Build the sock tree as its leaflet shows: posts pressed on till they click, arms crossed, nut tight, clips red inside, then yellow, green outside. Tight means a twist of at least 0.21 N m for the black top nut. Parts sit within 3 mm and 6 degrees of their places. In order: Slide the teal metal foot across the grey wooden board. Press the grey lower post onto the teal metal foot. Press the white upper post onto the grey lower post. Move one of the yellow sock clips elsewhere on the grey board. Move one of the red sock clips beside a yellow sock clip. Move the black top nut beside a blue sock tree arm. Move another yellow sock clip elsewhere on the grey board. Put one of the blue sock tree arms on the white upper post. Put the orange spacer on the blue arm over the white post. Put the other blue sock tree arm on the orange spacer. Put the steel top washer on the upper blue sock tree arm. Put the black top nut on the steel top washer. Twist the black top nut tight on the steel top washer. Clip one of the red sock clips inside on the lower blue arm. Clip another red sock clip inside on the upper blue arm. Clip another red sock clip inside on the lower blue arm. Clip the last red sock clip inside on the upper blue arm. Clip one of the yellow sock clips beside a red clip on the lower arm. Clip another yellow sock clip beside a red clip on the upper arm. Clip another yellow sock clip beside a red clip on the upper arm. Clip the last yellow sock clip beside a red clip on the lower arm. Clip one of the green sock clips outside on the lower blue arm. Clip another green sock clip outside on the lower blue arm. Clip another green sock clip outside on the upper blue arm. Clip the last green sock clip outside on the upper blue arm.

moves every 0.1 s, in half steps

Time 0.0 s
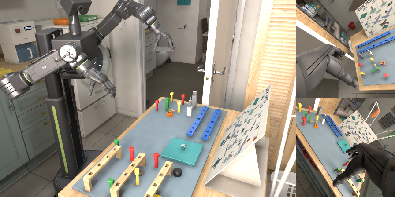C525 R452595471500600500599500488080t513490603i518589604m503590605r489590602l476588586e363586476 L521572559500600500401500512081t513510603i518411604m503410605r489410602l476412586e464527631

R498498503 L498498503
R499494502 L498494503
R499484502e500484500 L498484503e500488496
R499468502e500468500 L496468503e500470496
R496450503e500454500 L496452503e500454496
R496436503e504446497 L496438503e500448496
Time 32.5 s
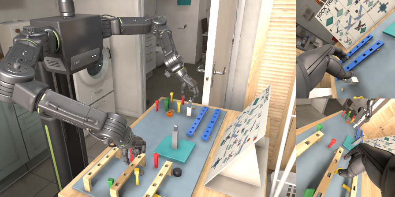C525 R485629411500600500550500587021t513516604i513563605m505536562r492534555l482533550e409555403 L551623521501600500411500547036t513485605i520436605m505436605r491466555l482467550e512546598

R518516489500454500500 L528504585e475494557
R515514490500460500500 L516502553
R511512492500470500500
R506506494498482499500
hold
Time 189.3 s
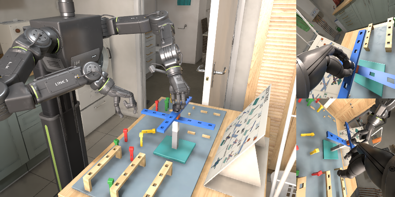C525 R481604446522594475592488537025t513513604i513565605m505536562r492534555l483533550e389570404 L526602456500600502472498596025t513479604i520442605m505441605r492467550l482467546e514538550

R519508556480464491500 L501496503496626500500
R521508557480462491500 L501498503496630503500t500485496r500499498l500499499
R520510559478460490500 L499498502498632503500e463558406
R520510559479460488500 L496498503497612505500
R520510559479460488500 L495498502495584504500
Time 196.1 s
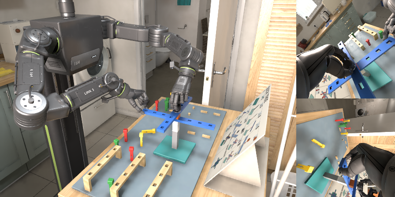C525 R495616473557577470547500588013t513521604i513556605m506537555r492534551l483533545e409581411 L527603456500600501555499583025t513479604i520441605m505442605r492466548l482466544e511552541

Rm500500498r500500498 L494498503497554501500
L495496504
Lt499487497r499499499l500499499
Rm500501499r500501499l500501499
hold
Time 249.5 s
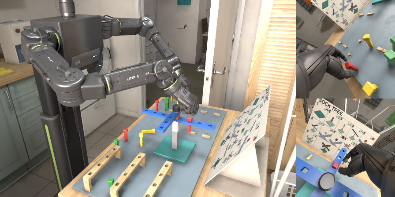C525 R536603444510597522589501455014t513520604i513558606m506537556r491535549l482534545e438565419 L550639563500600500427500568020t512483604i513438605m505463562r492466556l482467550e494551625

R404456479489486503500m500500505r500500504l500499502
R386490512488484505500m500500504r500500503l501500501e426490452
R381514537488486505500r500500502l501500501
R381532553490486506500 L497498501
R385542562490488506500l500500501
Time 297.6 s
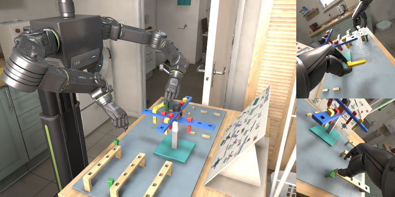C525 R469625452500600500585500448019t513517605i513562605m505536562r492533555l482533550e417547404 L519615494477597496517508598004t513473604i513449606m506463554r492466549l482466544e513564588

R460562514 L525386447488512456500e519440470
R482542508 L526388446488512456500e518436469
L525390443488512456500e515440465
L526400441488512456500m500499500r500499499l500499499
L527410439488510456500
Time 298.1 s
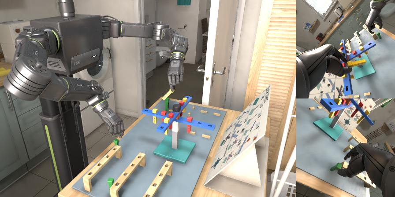C525 R466632453500600500585500448019t513517605i513562605m505536562r492533555l482533550e417553404 L525595483504599489527509596004t513473604i513449606m506463553r492466548l482466543e516552582

L529428436489510455500
L534446432489510455500
L536470426489512455500r499499500
L539490421486512455500
L542516416486512455500
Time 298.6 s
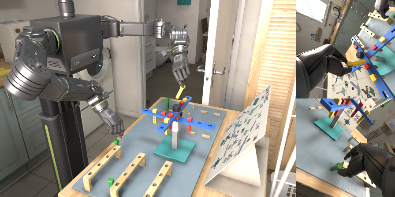C525 R466632453500600500585500448019t513517605i513562605m505536562r492533555l482533550e417553405 L535585466536591479539506592005t513473604i513449606m506462553r491464547l482465542e517548571

L544536412486512455500e494520428
L547552412487510454500
L546558413488510456500
L539554426489508462500
L529544443492508470500
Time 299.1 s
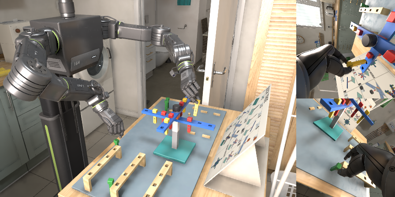C525 R466632453500600500585500448019t513517605i513562605m505536562r492533555l482533550e417553404 L545594448558575468546501589005t513473604i513449606m506462553r491464547l482465542e515553555

L517528466495504481500
L506514485497502489500
hold
hold
hold
hold
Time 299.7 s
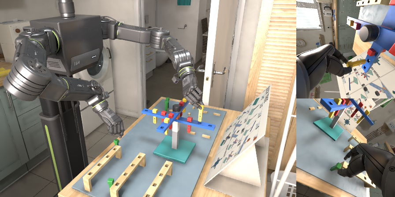C525 R465632453500600500585500448019t513517605i513562605m505536562r492533555l482533550e417553404 L547597445562571466548500588005t513473604i513449606m506462553r491464547l482465542e514556551

L498500503
hold
L497500505
hold
L498500503
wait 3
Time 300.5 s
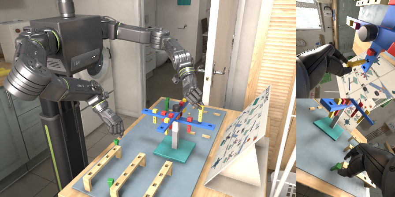C525 R465632453500600500585500448019t513517605i513562605m505536562r492533555l482533550e417553404 L547597445562571466548500588005t513473604i513449606m506462553r491464547l482465542e514556551

R497514501 L497498505
R497528501498502499500 L496500507498502499500
R497536501 L498508508
R497534501 L497518505
R499524502500500500500 L498530503
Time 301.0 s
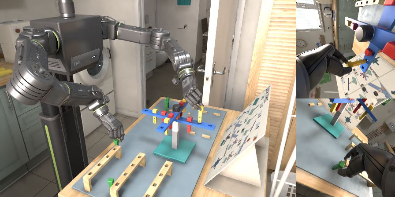C525 R465638453500600500585500447019t513517605i513562605m505536562r492533555l482533550e417557405 L547599445562570465549500587005t513473604i513449606m506462553r491464547l482465542e514557552

L496538503
L496544503
L496550503
L498550503
L498546503
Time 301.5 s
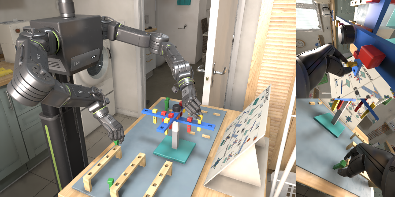C525 R465639453500600500585500447019t513517605i513562605m505536562r492533555l482533550e418558405 L547609445562570465549500587005t513473604i513449606m506462553r491464547l482465542e513562551

L498532503
hold
hold
hold
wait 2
R499498502
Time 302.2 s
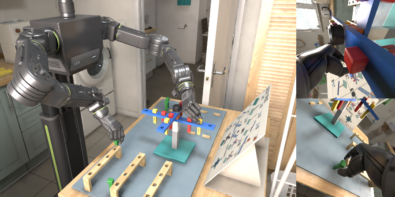C525 R465639453500600500585500447019t513517605i513562605m505536562r492533555l482533550e418558405 L547612445562570465549500587005t513473604i513449606m506462553r491464547l482465542e512564550

L496496503
hold
hold
hold
R501500503t500504499i500498500 Lt501491497i501510497
Rt500506499i500496500 L496496503t500497499i500503499
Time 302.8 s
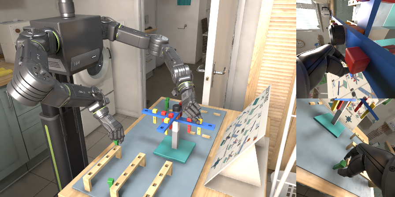C525 R465639453500600500585500447019t513517605i513562605m505536562r492533555l482533550e418558405 L547612445562570465549500587005t513473604i513449606m506462553r491464547l482465542e512564550

Rt500506500 L496492503t500501500i500499500
R498500503i500496500 L497488505t500501500i500499500
Rt500503500i500496500e508494502 L497472514502502501500t500502500i500498500
Rt500504500i500496500 L493454528503502504500t500502500i500498500
Rt500504500i500496500 L488440558507504508500t500505500i499494500m500500501r500500501l500500501
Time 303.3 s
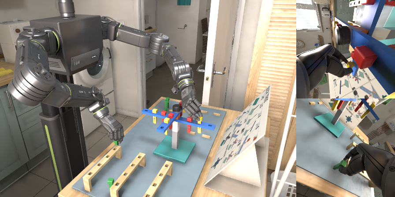C525 R465639453500600500585500447009t513524604i513555605m505536562r492533555l482533550e419557406 L546608447562571465549500587009t512476604i513446606m506462553r491464547l482465542e513562552

R499496502t500504500i500496500 L484434587511506513500t500506500i500493500m500499503r500501504e523450582
R504476500i500497500 L480432610514508517500m500501504r500501503l500501503
R513452501t500504499i500496499 L478430618513508518500m499502507r500501505l501502505
R536428497t500508497i501492497m500500498r500501498l500500498 L477430623514508519500r500501504
R556410494t501512496i502489496m500500497r500500497e513440501 L477432623514508519500m500500504r500501504l500500503
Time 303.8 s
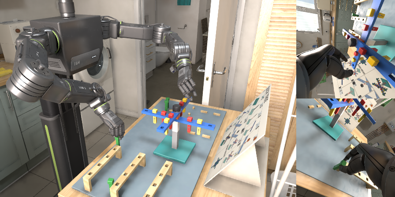C525 R468633453500600500585500447005t513526605i513553605m505536561r492534555l482533549e418554405 L542595467553579469553498585017t512481604i513439606m505464560r491466553l482467547e517552572

R571400492500498500500l501500498e518428501 L476436624516510520500m500500502r500500502l500500501
R578396491i502489497m500500497r500500498l501501498 L478442625516510520500l500500501
R581394490r500500498 L476456629517510523500m500500501
R581394490498498499500m500500497r500500498l500500498e519430511 L477476631517510523500l500500501
R581392490e522432517 L475504630517510523500
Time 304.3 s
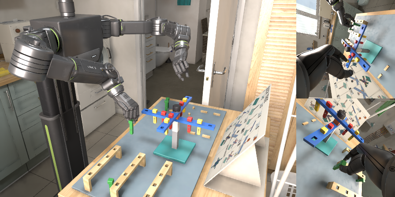C525 R484612450500600500585500448005t513527604i513553605m505536557r492534551l483534546e421539406 L538585493539588475559497581018t512482604i513439606m505464562r491466555l482467549e514547592

R581392490m500500497r500500498l500500498e523432520 L477530627517510523500
R582394489500498500500 L477556620518510521500l501500501
R584398489 L480574610518510521500
R592408487501496498500m500501498r500501498l500501499 L481588604518510521500
R602420486 L481594599516508520500e474522543
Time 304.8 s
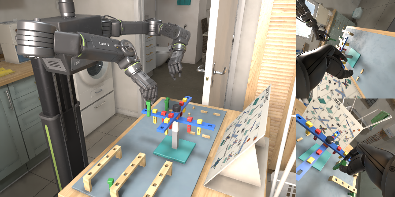C525 R501591448500600500586500449005t513527604i513553605m505537554r492534549l482534544e426527410 L533596517524595483564497576018t512482604i513439606m505464562r491466555l482467550e508551607

R612442484 L482596598516508520500e477516537
R619462484498498499500e569492548 L482598598514508519500
R623490484e578510553 L483596596515508518500
R626514483499498497500r499501499l500501499e582524557 L481596595515508518500
R624534482499498497500e584540563 L481594592515508518500
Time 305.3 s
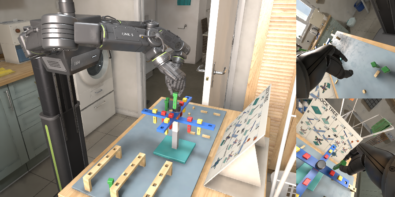C525 R526585445499600500587501451005t513527604i513553605m505537553r492535548l482535543e440526420 L530616537510599492569499572018t512482604i513439606m505464562r491466555l482467550e503554615

R621546480 L483592589514508517500
R616550480497498496500 L483578575513508514500
R611550482 L487560559510506510500
R594544484497498496500 L488536537
R571536487
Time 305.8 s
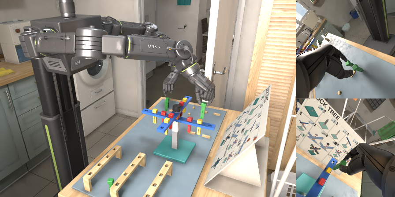C525 R551594441499600500588501452005t513527604i513553605m505537553r491535547l482535543e457538435 L527631552501600499572500569018t512482604i513439606m505464562r491466555l482467550e500558617

R542522491 L494504506502500501500
hold
R502506497499500497500
Rt502511497r500501500
hold
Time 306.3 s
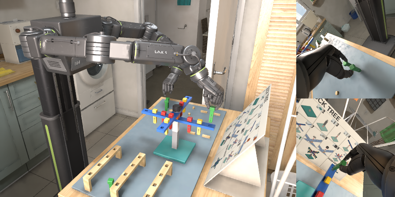C525 R557597440500600500588500452005t513527604i513553605m505537553r491536547l482535543e461543442 L527632553500600500572500569018t512482604i513439606m505464562r491466555l482467550e500558617

hold
hold
hold
R492498498 L497498496
hold
R493498496
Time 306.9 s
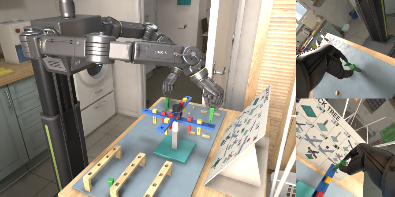C525 R557597441500600500588500452005t513527604i513553605m505537553r491536547l482535543e460543441 L527632553500600500572500569018t512482604i513439606m505464562r491466555l482467550e500558617

hold
hold
hold
R494498499497502498500 L497514498502504501500
R491500500496502495500 L497530496502506501500
R491510500496502495500 L497538496
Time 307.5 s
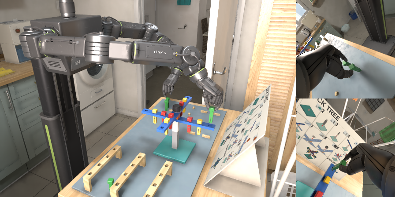C525 R556597440501600498588498452005t513527604i513553605m505537553r491536547l482535543e460542441 L527634553500600500573500568018t512482604i513439606m505464562r491466555l482467550e501559616

R494522499 L497534498
R494532499 L496522500
R496538500
R496544500e507524513
R496550500e506528515 L498500499
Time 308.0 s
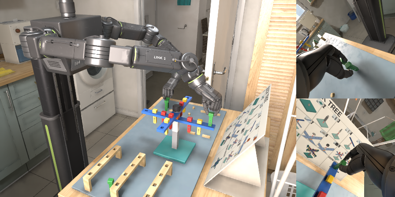C525 R556603440502600497587497451005t513527604i513553605m505537553r491536547l482535543e460545441 L527639553500600501574500567018t512482604i513439606m505464562r491466555l482467550e502561614

R496552500e506526517
R496550500e505528516
R496536500e504524514
L496498500
hold
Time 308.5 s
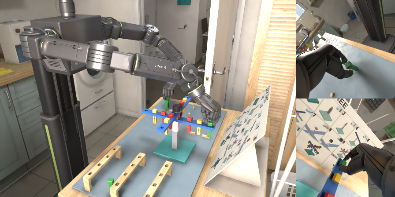C525 R556612440502600497587497451005t513527604i513553605m505537553r491536547l482535543e461550443 L527639553500600501574500567018t512482604i513439606m505464562r491466555l482467550e502561614

hold
hold
Rt501508498i501492498 L498500499t500497500i500505499
R496496500t500503499i500497499 Lt500495500i500507499
R496494500t500499500i500501500 Li500506500
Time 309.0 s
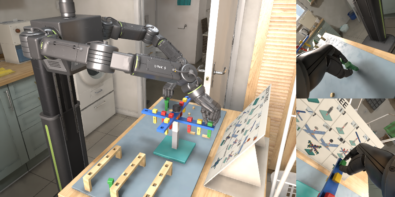C525 R556612440502600497587497451006t513526604i513554605m505537553r491536547l482535543e461550443 L527639553500600501574500567012t513478604i513444605m505464562r491466555l482467550e502561614

R494488499500498500500t500499500i500501500 L497500498t500496500i500504500
R488474489500494500500t500498500i500502500 Lt500496500i500504500
R481462473500488500500t500498500i500502500 Lt500496500i500505500
R468460443500476500500t500495500i500504500m500500502r500499501l500499501 Lt500496500i500505500
R453466416500464500500m500499505 L496494500t500499500i500501500
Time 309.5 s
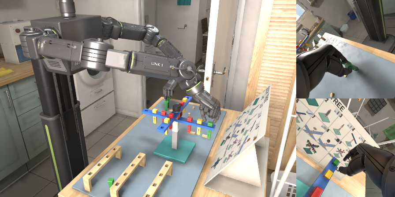C525 R553607435502600497591497459012t513522604i513558605m505537554r491535547l482535543e458547437 L527639553500600500574500567006t513475605i513449606m505464562r491466555l482467550e502561614

R440478402500456500500t500496500m500500505r500498505l500498504 L496474500t501495498i501505498m500500499l500500499
R432484400502452501500m500500505r500499504l500499503 L497448498500498500500t501490497i502510496m500500497r500500497l500500498
R423494411502450501500m500500505l501499505e423510420 L497416494500494500500t501488496i502511496
R415502423500450500500r500500502e422510427 L493396484500492500500m500500497l501500498
R405514436500450500500l501500503 L485398457500490500500m500500497r500500498l501500498
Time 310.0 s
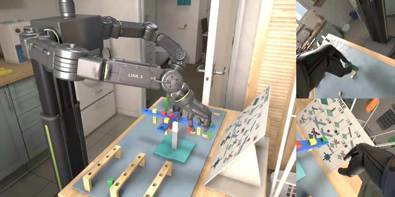C525 R539605416503600498600497492015t513520604i513559605m505537561r491534552l482533549e443547419 L526626551500600500572500569004t513474604i513450605m505463559r491466552l482467548e500557617

R399522446502450501500m500500501r500500502 L476412425500488500500r500500498
R392532456502450501500r500500502l500500501 L469424400500488500500m500500497r500500498l500500498
R388538463501450503500 L466430389499488502500
R384542470501450503500r500500502 L464432388499488502500i501511496m500500498r500500498l500500498
R382544473501450503500r500500501 L464434388499488502500m500500498r500499498e538488441
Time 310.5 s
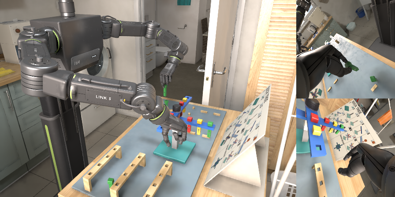C525 R517612408502600499596498527015t513519604i513559605m505536562r492534555l482533550e424552407 L520611531500600501566500575004t513474604i513450605m506463555r492466550l482467545e504554612

R380544477501450503500 L463434390498488499500e539484435
R382546478502450501500 L461434389498488499500m500499498r500499498l500499499e538480432
R382546478502448501500 L461434389498486499500e536480426
R382546478501448503500 L462434387497486501500e535476421
R382546478501450503500 L462442387497488501500
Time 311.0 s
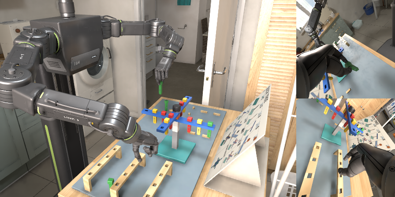C525 R496621403502600499583499556015t513519604i513559605m505536562r492534555l482533550e407558403 L514598510500600501559499580005t513474604i513450605m506462553r492465548l482466544e512550598

R382546478501450503500e446512495 L458454387497488501500r500499499l500499499
R384546479501450503500 L450476388498488499500
R387544481503452504500 L443498385498488499500
R403538485503458504500 L440512386498488499500
R423530487501468503500 L441518392498488499500
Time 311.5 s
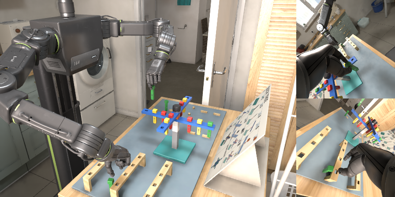C525 R471630398501600500557499582015t513519604i513559605m505536562r492534555l482533550e395561402 L503594483500600501552499586005t513474604i513450605m506462553r492464547l481465543e517548578

R451518493501480503500 L450518408498490499500e502500410
L461514430497492501500
L475508459
R497500505499498502500
L495500497498498499500
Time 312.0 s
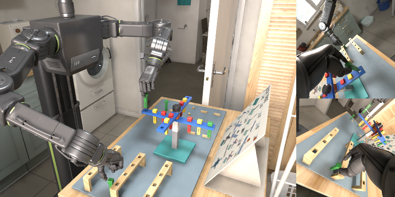C525 R467632397500600500552500585015t513519604i513559605m505536562r492534555l482533550e393561402 L497597471499600500548500588005t513474604i513450605m506462553r492464547l481465543e517548564

R498498503 L498500503
hold
hold
hold
hold
R502498505 L502500505
